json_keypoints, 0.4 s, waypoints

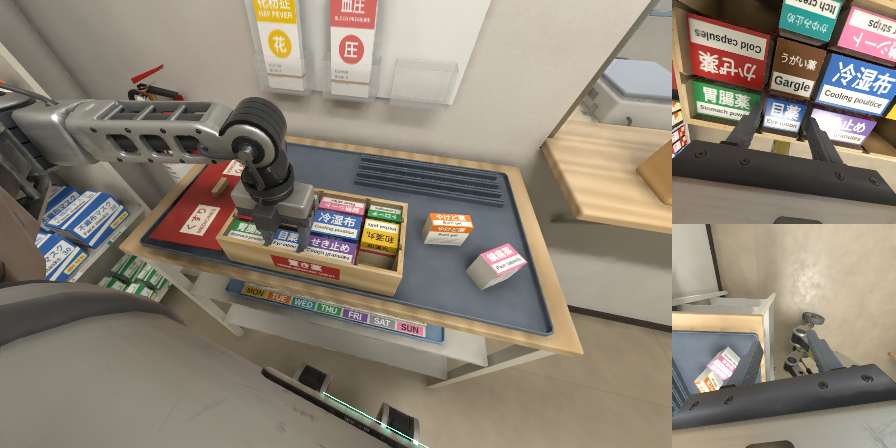R 288 -350 196, 0 -1 -100, -90 -43 0, 62. L 309 215 88, 1 0 -100, 17 -99 0, 62. Base. Head 23 52. Camera 109 30 453, 57 24 -79, 40 -92 0
{"right": {"points": [287.9, -349.4, 316.2, 325.0, -332.6, 196.1, 250.9, -367.5, 196.2]}, "left": {"points": [308.2, 215.2, 208.0, 316.1, 174.8, 88.0, 301.9, 255.9, 88.1]}, "base": [0.0, 0.0, 0.000], "head": [0.406, 0.904]}

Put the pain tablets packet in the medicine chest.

{"right": {"points": [287.7, -349.6, 316.2, 324.8, -332.8, 196.1, 250.8, -367.7, 196.3]}, "left": {"points": [310.3, 210.1, 222.0, 318.2, 169.8, 102.0, 304.0, 250.9, 102.1]}}
